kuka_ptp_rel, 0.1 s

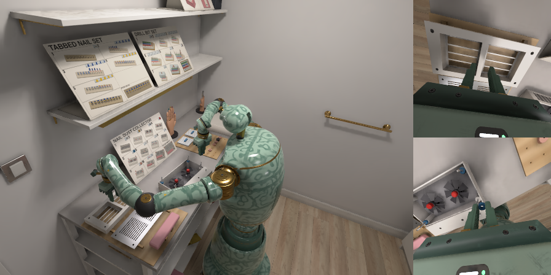R joints 115 30 -87 131 139 -110 156, 356 -85 155, 0 -1 -100, -33 -94 0, 15. L joints 98 51 -78 73 124 -119 61, 598 391 99, 0 1 -100, -1 -100 -1, 28. Torso joints 220. Base. Camera -82 894 971, 33 -77 -55, -90 -43 7

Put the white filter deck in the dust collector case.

R: PTP_REL {A1 -0.09, A2 -1.29, A3 -0.49, A4 -0.03, A5 -0.92, A6 0.90, A7 -0.03}
R: GRIP(0.0)
